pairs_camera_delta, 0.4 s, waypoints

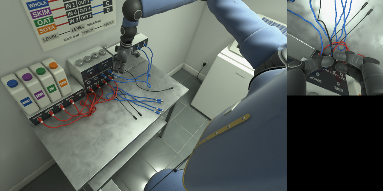R -138 -153 979, -26 59 76, -20 74 -64, 0, tips 0 -15 159, 15 5 160, -15 11 161. Base. Camera 898, 10 -63 -77

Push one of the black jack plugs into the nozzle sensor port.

position x=+33 y=-67 z=+64 rotation rx=-3.8 ry=+17.8 rz=+16.5 grip=-1 thumb thumb_x=+0 thumb_y=+7 thumb_z=-4 index index_x=+0 index_y=-4 index_z=-2 middle middle_x=+0 middle_y=-5 middle_z=-3 | base forward=+0 left=+0 turn_left=+0.0
